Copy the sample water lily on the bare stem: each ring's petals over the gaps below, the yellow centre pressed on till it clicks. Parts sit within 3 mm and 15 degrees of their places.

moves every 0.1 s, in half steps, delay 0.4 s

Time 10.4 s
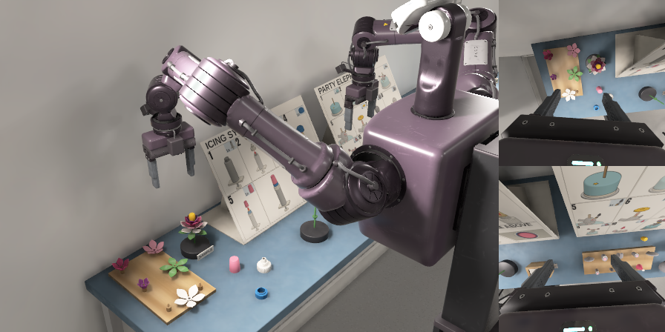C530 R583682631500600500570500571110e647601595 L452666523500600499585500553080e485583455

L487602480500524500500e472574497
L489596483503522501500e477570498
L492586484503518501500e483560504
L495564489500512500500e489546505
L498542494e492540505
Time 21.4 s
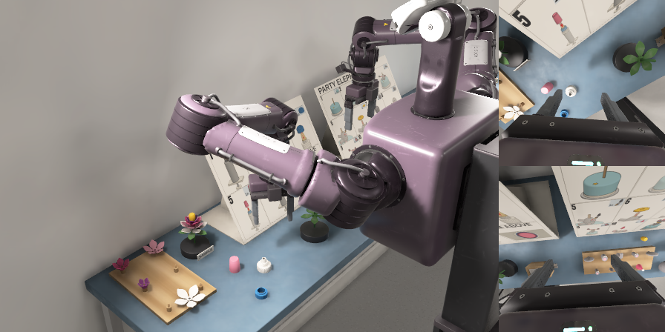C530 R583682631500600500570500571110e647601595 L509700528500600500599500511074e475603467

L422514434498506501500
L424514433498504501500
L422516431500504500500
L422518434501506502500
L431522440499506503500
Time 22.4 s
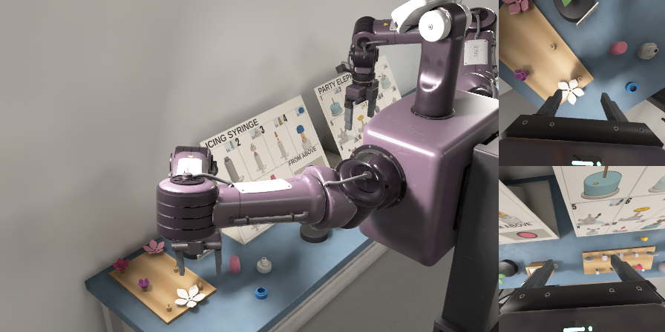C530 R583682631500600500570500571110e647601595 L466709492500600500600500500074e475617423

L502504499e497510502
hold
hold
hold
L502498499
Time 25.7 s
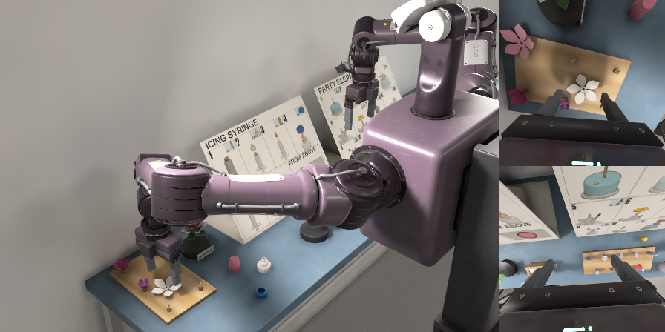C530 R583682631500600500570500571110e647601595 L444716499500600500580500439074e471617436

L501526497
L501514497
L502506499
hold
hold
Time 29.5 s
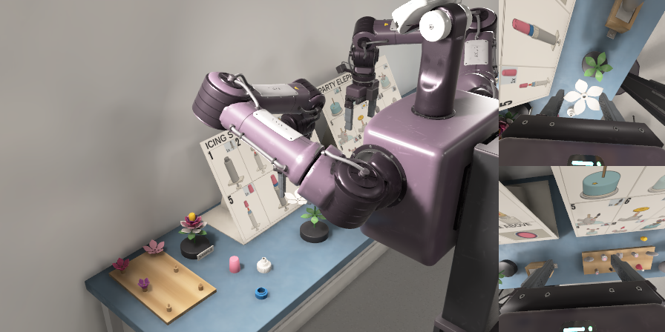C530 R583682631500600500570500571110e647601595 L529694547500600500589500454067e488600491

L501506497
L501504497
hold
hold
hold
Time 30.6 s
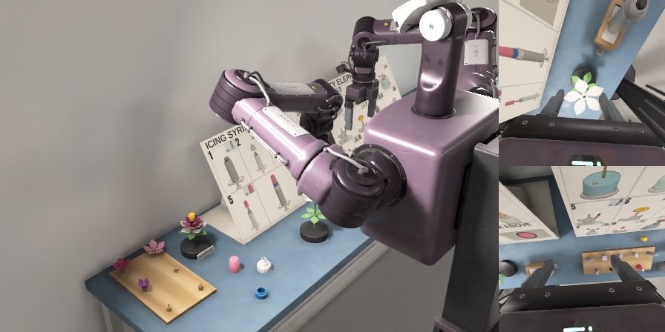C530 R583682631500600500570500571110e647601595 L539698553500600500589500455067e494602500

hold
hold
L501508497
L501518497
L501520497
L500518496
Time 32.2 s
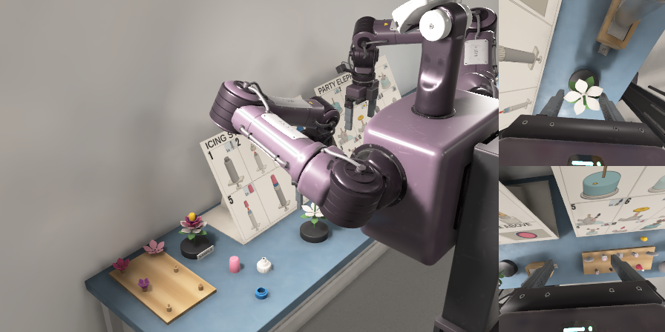C530 R583682631500600500570500571110e647601595 L539709553500600500589500455067e493609503

hold
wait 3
L501496497
L501480497e505484497
L498462497
L485442495502498499500
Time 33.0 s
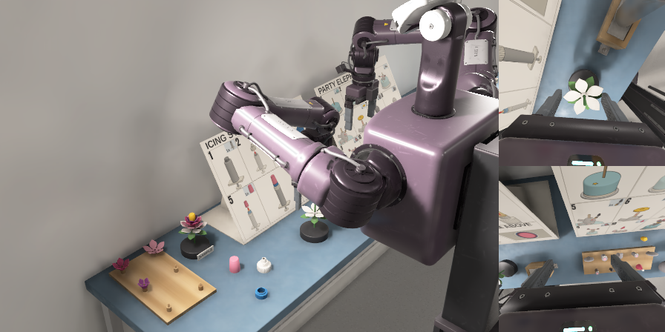C530 R583682631500600500570500571110e647601595 L539710553500600500589500455076e493609503

L469430492503494501500
L438442485504488500500
L409464480508482497500
L396482479509480496500e451496420
L393492478509480499500e459500424
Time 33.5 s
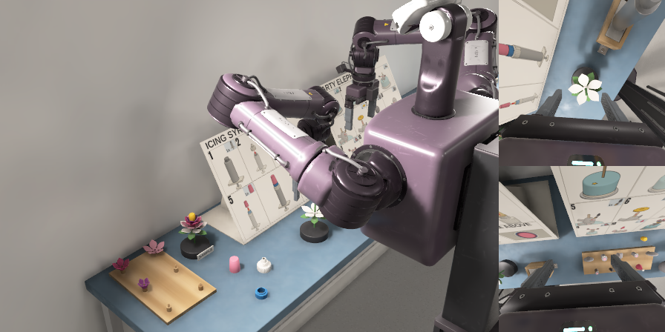C530 R583682631500600500570500571110e647601595 L537700552500600501590500456076e492605500

L394494480509482499500e464504426
L396494479511480498500
L396494479511480498500
L393494478509480499500
L393494478509480499500
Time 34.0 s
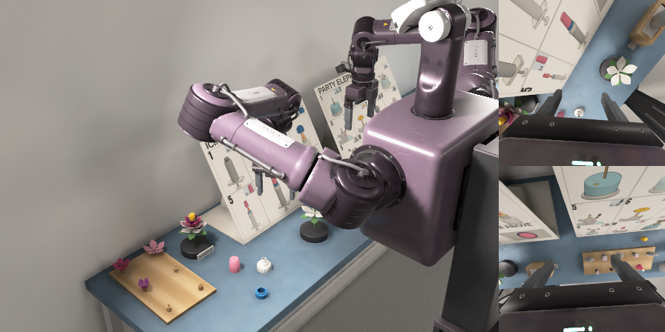C530 R583682631500600500570500571110e647601595 L511693548501600509596501472076e480601480

L394492480509480499500e490510447
L394494480509480499500e494508457
L394492480509482499500
L395494477507488500500
L395496477503494501500
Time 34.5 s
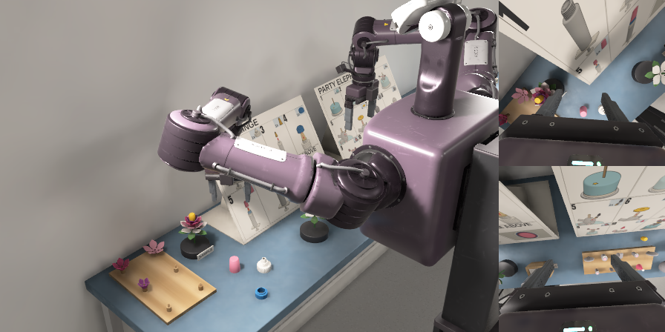C530 R583682631500600500570500571110e647601595 L482691543501598518600501491076e473605460

L395500477
L399508479e499504517
L412534481e496514524
L428560484e494526528
L452576488e490544525
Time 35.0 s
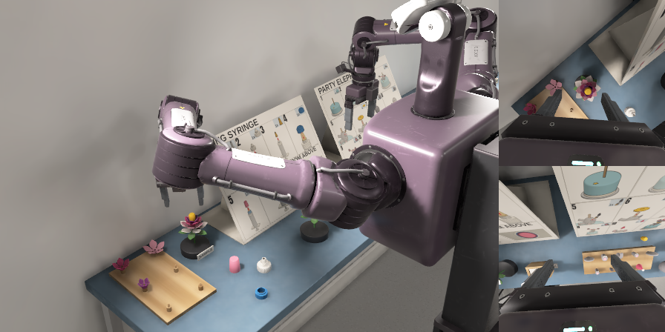C530 R583682631500600500570500571110e647601595 L452690538500597524600500503076e472608450

L476580492e490552518
L492564495
L500542500
L503522501
L503512498
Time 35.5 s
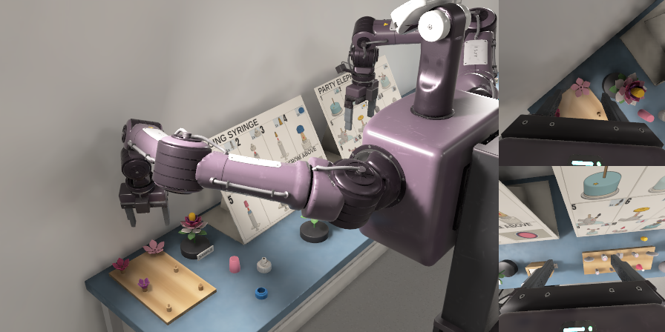C530 R583682631500600500570500571110e647601595 L432704534500597523600500503076e470614455

hold
L502502496
hold
hold
L502498499
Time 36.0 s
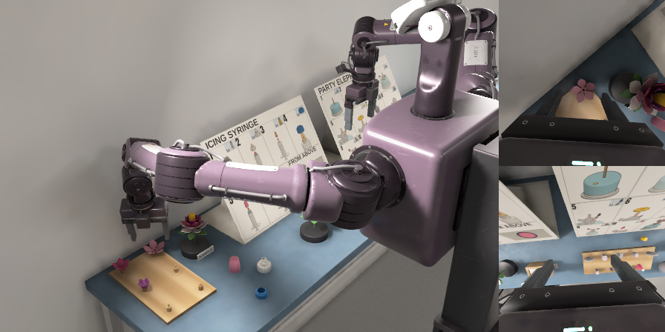C530 R583682631500600500570500571110e647601595 L431713534499597523600500503076e469620457

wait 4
L503498498
hold
L502498499
hold
hold
L502512499500500500489
L502526499
L502534499
L502534499
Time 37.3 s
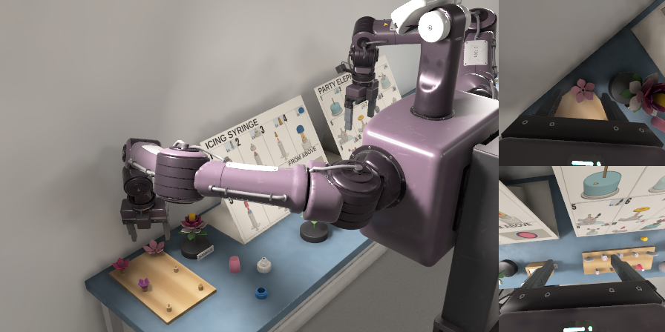C530 R583682631500600500570500571110e647601595 L432713534499597523600500503076e469620457

L502526499503498501500
L502514499
L503504498500500500500
L502502499
hold
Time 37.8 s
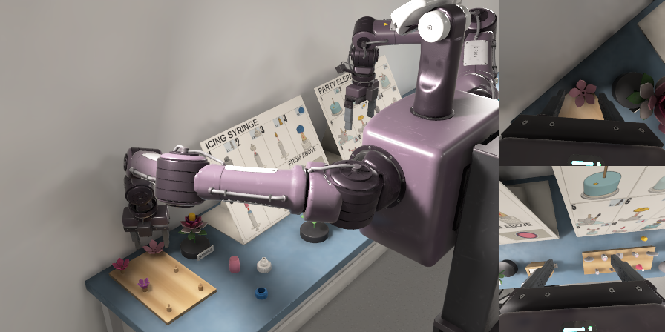C530 R583682631500600500570500571110e647601595 L432720534499597523600500503065e469624458

hold
hold
L503498498500500500486
hold
hold
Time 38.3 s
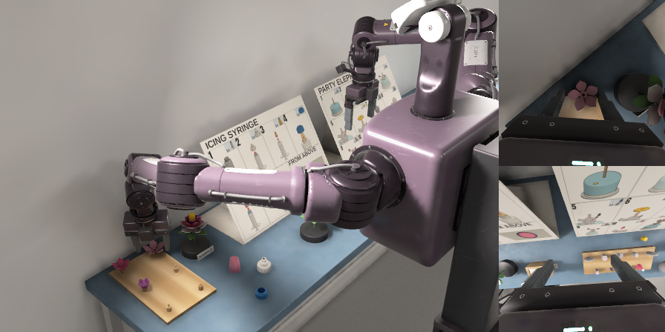C530 R583682631500600500570500571110e647601595 L432723535499597524600500503065e469625458

L501498497
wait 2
L502496499
L502480499
L503460498500500500496
L503434498
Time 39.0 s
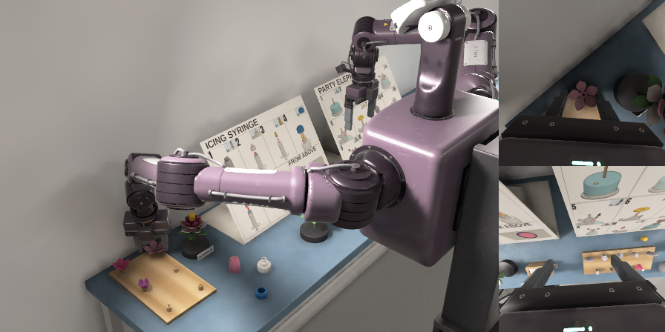C530 R583682631500600500570500571110e647601595 L432723535499597524600500503054e469625458

L506414498e505458492
L519402500e506454491
L533400503500500500500e507458486
L554414506500498500500e507464486
L576434511e507472488
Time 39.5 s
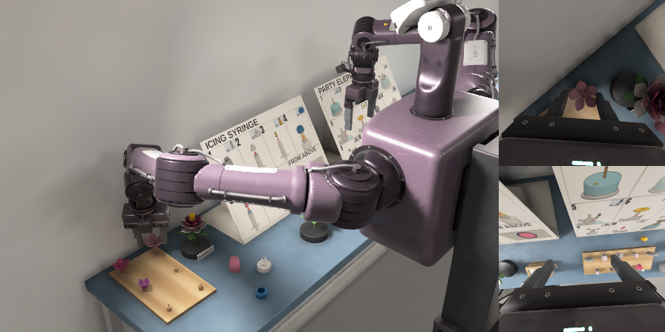C530 R583682631500600500570500571110e647601595 L432715535499597524600500503053e469621456

L592462514500496500500e505484492
L602486515
L608498516499496498500
L608502516499496498500
L608502516502496499500
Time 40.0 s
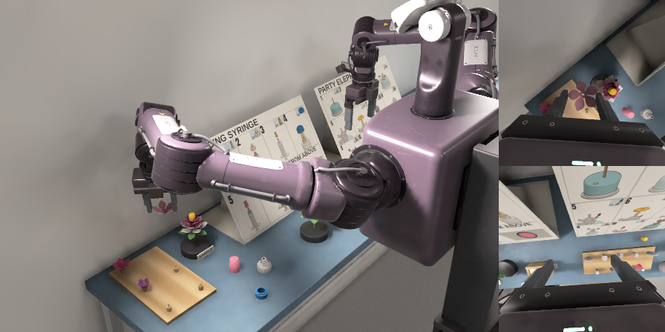C530 R583682631500600500570500571110e647601595 L444691536498597524600501504053e471610450

L608502516e502492529
L608502516499498498500e504486540
L608502516499496498500
L608502516500496500500
L605502516502496499500
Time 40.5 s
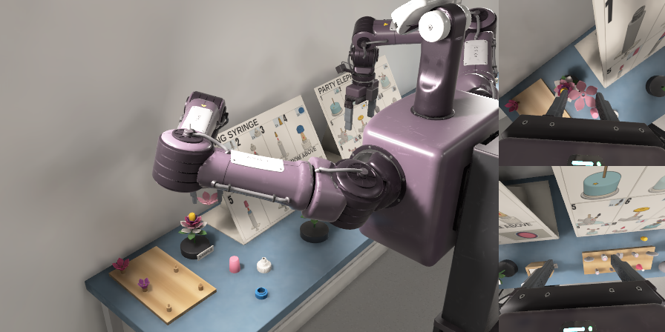C530 R583682631500600500570500571110e647601595 L473689541497597524600501509053e471610451

L605500516502496499500e517490567
L607500515500496500500e522486576
L607502515e528490582
L607504515499498498500e537492583
L597508514501496497500
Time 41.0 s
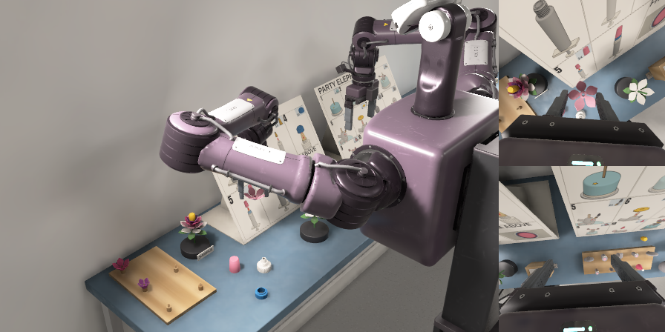C530 R583682631500600500570500571110e647601595 L502690546497597524599500512053e473607464

L583512511502496499500
L558516505
L532520501
L512518500
L503510498
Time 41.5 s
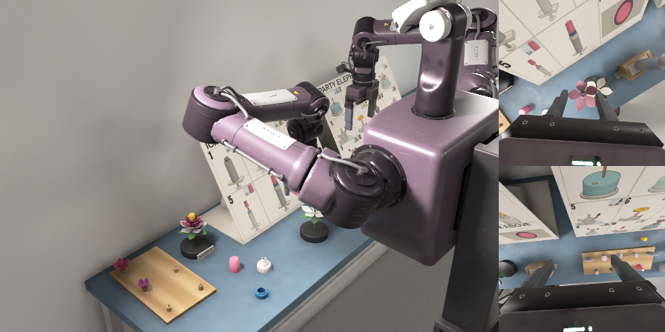C530 R583682631500600500570500571110e647601595 L531692551496597523599500516053e482604486

L501504497
hold
L501500497
hold
hold
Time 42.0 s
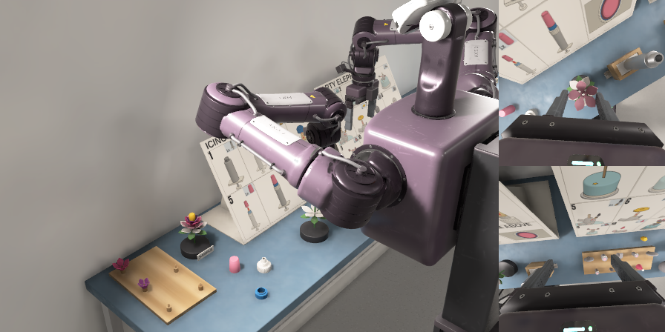C530 R583682631500600500570500571110e647601595 L540696552496597524599500517053e486607494

hold
hold
L500498496
L498498497
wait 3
L500508496
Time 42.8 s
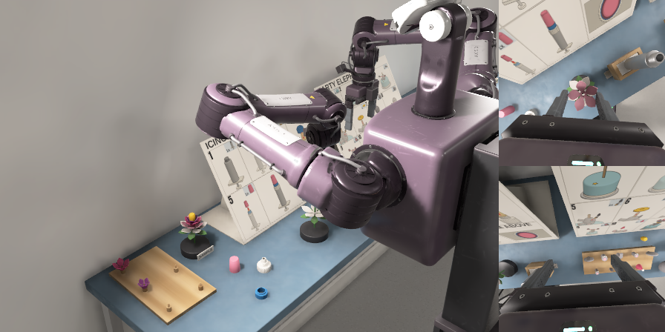C530 R583682631500600500570500571110e647601595 L540697552496597524599500517053e486607494

L500518496
L500522496
L500524496
L501526497
L501528497
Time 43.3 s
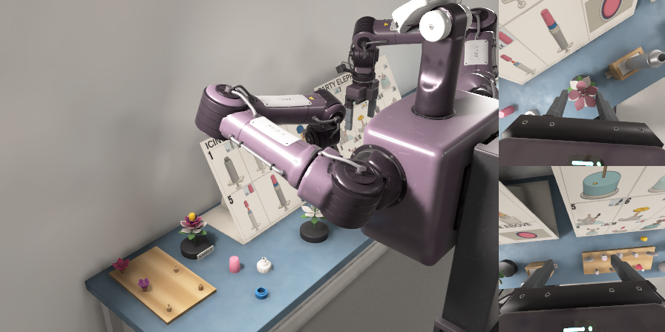C530 R583682631500600500570500571110e647601595 L540698552496597524599500517053e486607494

L499518498
L501506497e501498502
hold
L500500496
hold
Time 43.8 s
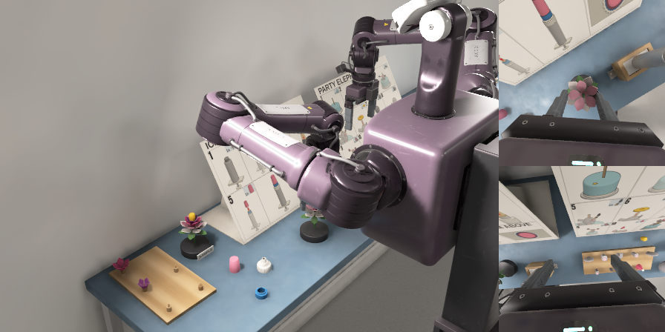C530 R583682631500600500570500571110e647601595 L540705552496597524599500517053e486612496

hold
L499498498500500500510
L501498497500500500508
L501498497
hold
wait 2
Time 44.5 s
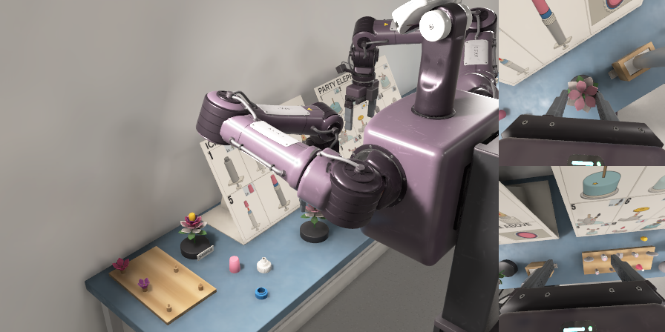C530 R583682631500600500570500571110e647601595 L539706552496597524599500517053e486612496

L501496497
L501482497
L494466494500498500500
L465458487497494499500
L434462478496492498500
L411472469496490498500
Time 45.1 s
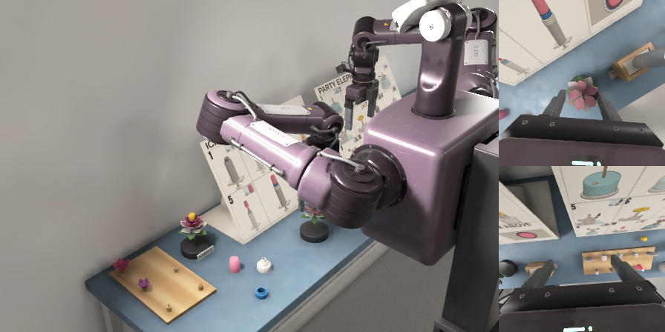C530 R583682631500600500570500571110e647601595 L540705552496597524599500516061e486611496

L399484465496488498500e463494419
L395490465494486499500e468496421
L396492467494486499500e474502426
L397492466493486497500e479506430
L396490464493486497500e485506436
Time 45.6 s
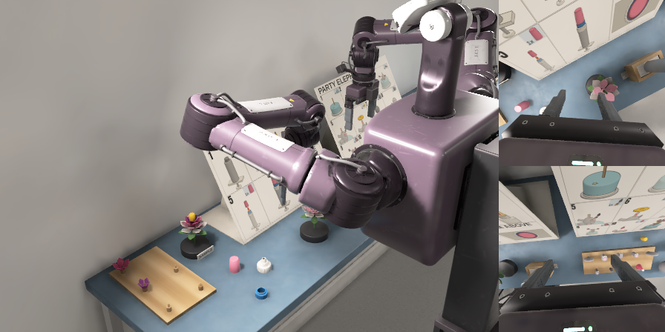C530 R583682631500600500570500571110e647601595 L524696547496598521597499523061e479608484

L395492465494486499500e489506443
L395492465494486499500e496494453
L396492464494486499500e501484461
L397490466496486498500e502490470
L397490466496486498500e501496480
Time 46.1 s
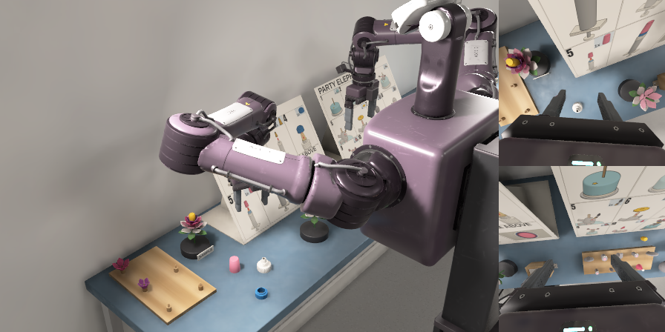C530 R583682631500600500570500571110e647601595 L495694539496599515593498536061e473608463

L396492467494486499500
L395492465494488499500
L397492466494488499500
L397492466494486499500
L397492466494486499500
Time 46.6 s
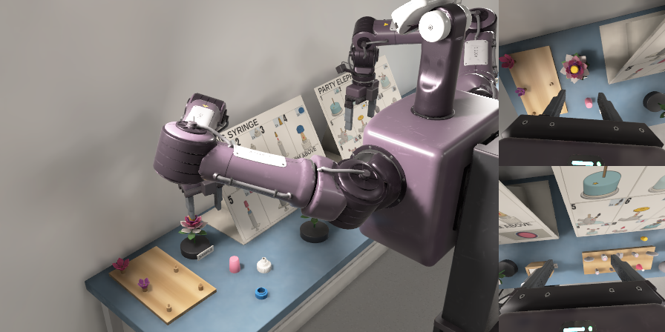C530 R583682631500600500570500571110e647601595 L465692530497599510588498548061e472606451

L399494465494486499500e502496544
L400502467494486499500
L411526472494488499500
L424558475494490499500
L449578483498494501500
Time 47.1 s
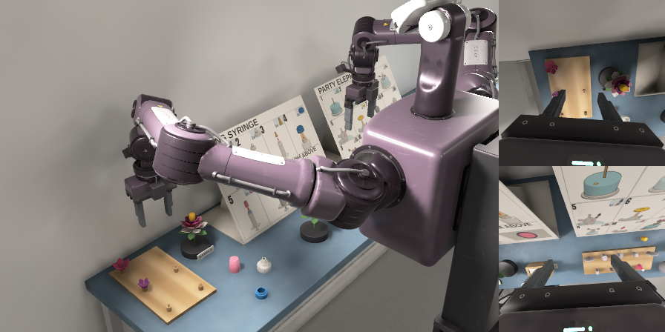C530 R583682631500600500570500571110e647601595 L436690521499600504581498559061e472607453

L475582490499496503500
L493566493
L501544497
L503524498
L503512498
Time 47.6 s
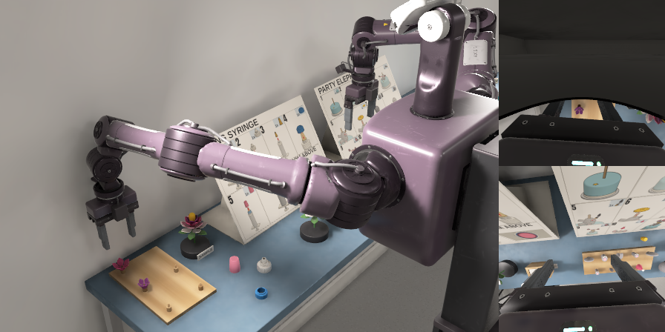C530 R583682631500600500570500571110e647601595 L416703515500600500575500566061e472615466

L503506498
hold
hold
hold
hold
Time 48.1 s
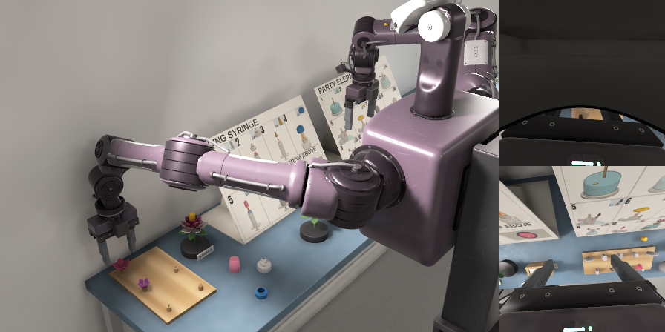C530 R583682631500600500570500571110e647601595 L415713515500600500575500566061e471621468

hold
L505500497
hold
L503498498
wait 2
L502514499499500498490
L502526499
L503526501
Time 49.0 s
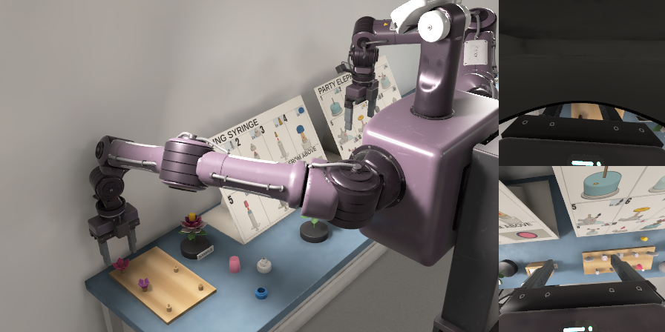C530 R583682631500600500570500571110e647601595 L415713515499600500575500566061e471621467

L503520501
L503510498
L502504496
hold
hold
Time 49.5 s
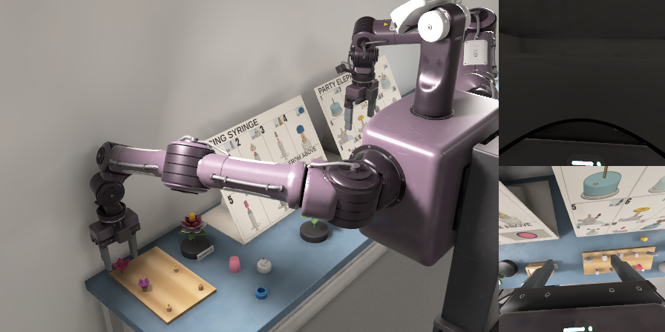C530 R583682631500600500570500571110e647601595 L415718516500600499575500566056e471624470

L503498498
hold
L503498498502498499486
hold
hold
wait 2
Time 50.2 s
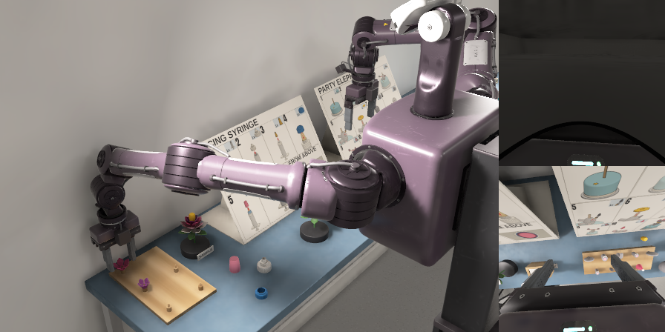C530 R583682631500600500570500571110e647601595 L415719516500600500575500567051e471625470

hold
L502496496501500502496
L502480496
L505460497500500500500
L511436498
L518416503500502500500
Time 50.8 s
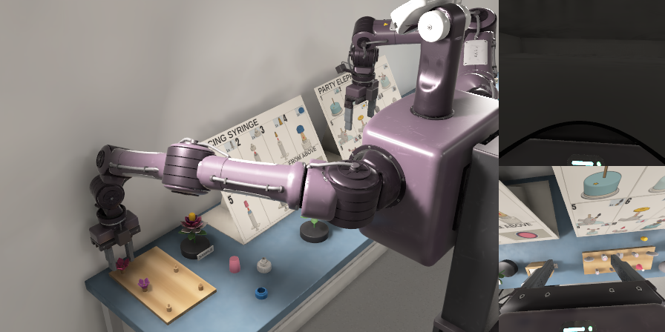C530 R583682631500600500570500571110e647601595 L415719516501600500574499567040e471625470

L540410510500506500500
L565420516499508498500e507450477
L585446522499510498500e505462475
L599472525499512498500e503478479
L604488528500514500500e503486486
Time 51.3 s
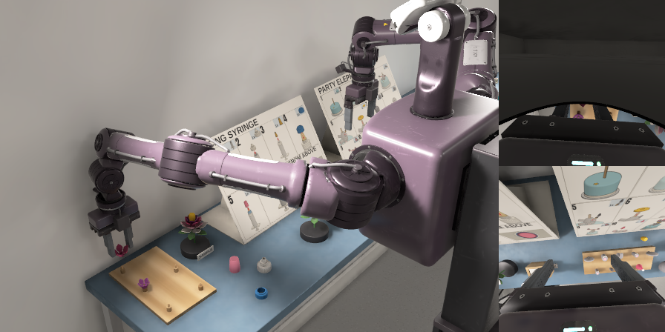C530 R583682631500600500570500571110e647601595 L417706516500600501575500567039e471618466

L605494530500514500500e506478498
L605496530499512498500e507480507
L606496532501514497500e504490514
L607496529502514499500e504494517
L607496529500514500500e509482525
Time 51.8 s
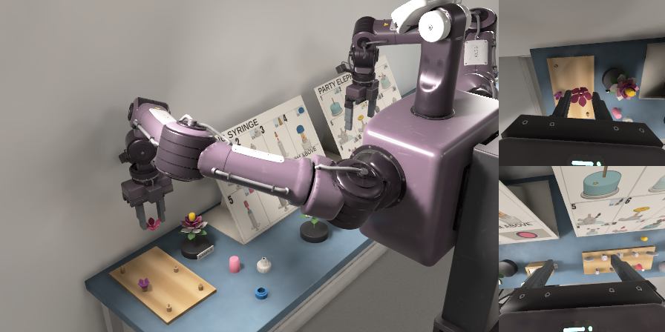C530 R583682631500600500570500571110e647601595 L440693523500600500581500558039e472608457

L605496530500514500500e515474538
L605496530502512499500e514480541
L605496530501512497500
L604496528499514498500
L604496528500514500500
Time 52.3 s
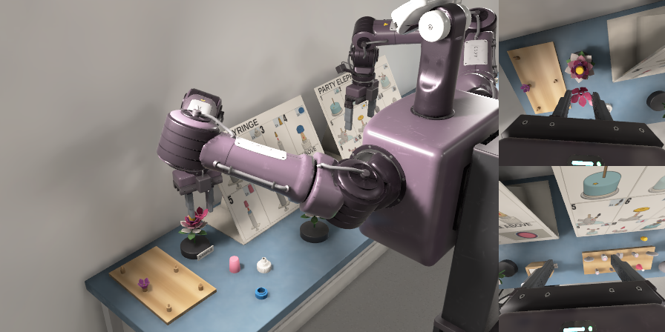C530 R583682631500600500570500571110e647601595 L469692531500600500588500547039e474603459

L604494528502514499500e522492557
L604494528502514499500e527490561
L604496528502514499500e529496564
L604496528500514500500e538496571
L604498528499512498500e543498570
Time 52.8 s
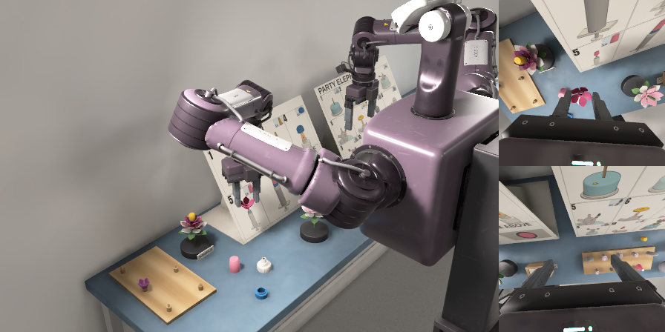C530 R583682631500600500570500571110e647601595 L498691540499600500593501536039e478600472

L597502526501512497500
L583506523502510499500
L557514515502508499500
L533520507
L513516501500502500500
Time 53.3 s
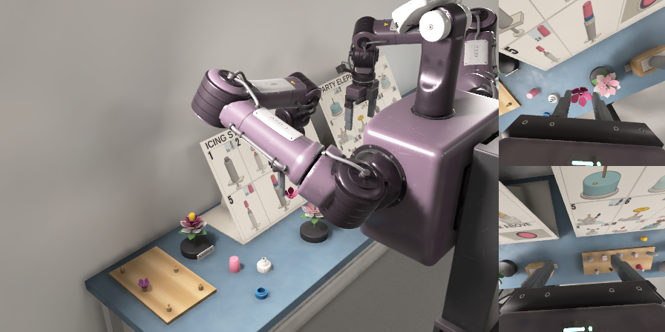C530 R583682631500600500570500571110e647601595 L527691549500600500597500523039e488598490

L503510498
hold
L500502496
hold
hold
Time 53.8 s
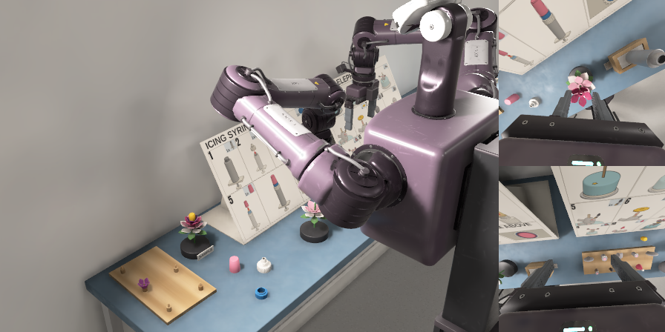C530 R583682631500600500570500571110e647601595 L541695553500600500598500517039e494600500

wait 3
L498498497
hold
L498500497
hold
hold
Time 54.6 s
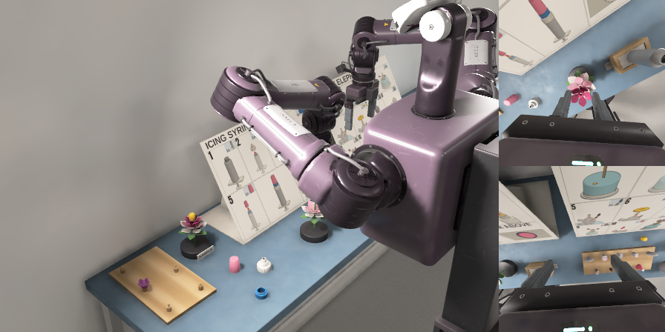C530 R583682631500600500570500571110e647601595 L541696553500600500599500517039e494601500

L502508496
L501516494
L501520494
L500520496
L501522497
L501522497e503508508
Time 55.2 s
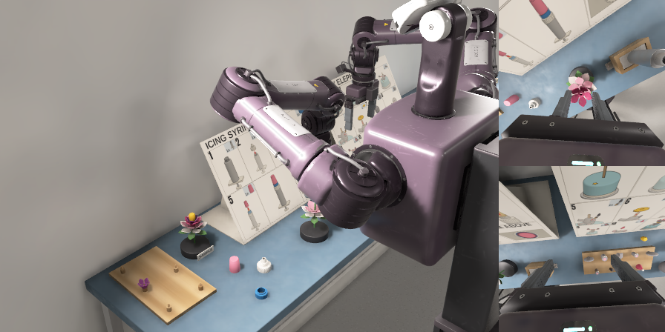C530 R583682631500600500570500571110e647601595 L541696553500600500599500517039e494601500

L501516497
L501506497503500501500
hold
hold
L501500497500500500510
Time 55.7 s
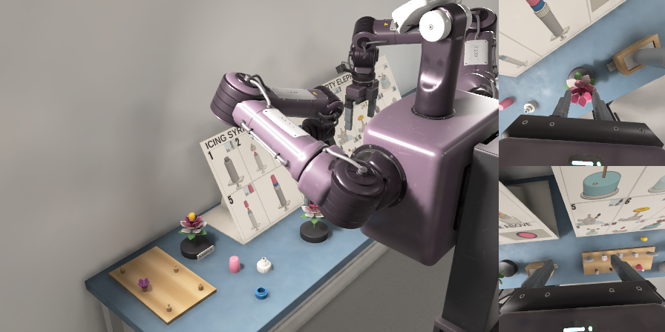C530 R583682631500600500570500571110e647601595 L541703552500600500599500517039e494604502

L499500498500500500508
hold
L500498496
L500496496
L500480496
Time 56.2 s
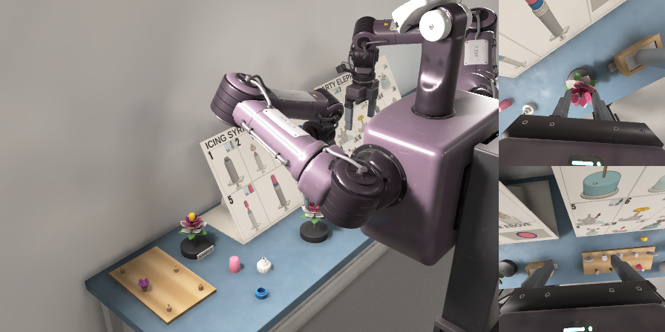C530 R583682631500600500570500571110e647601595 L541704552500600501599500517039e494605502

L490466492
L459470477500496500500
L429484460500492500500
L411496450500492500500e453492430
L402504447500492500500e454496425
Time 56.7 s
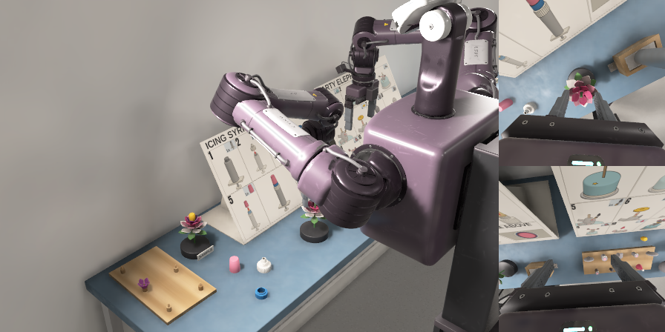C530 R583682631500600500570500571110e647601595 L541702552500600501599500517047e494604501

L402508447500492500500e458504423
L403510448500492500500e463508424
L403510448500492500500e469512425
L403510446498492501500e474510426
L403510446498490501500e481510429
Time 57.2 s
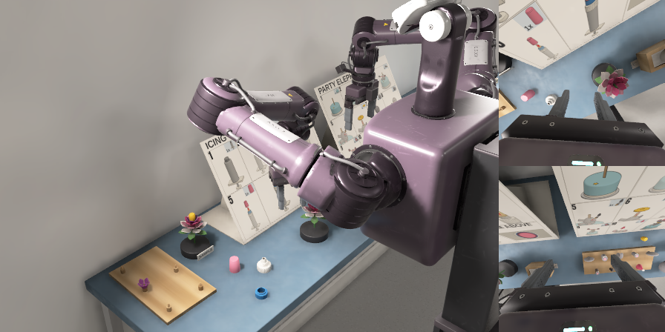C530 R583682631500600500570500571110e647601595 L521699542500600501597500523047e483601485

L403508448500490500500e485514431
L403510448500492500500e490512435
L402510447500492500500e494512442
L402508447501490502500e495516448
L403510448499490503500e496514457
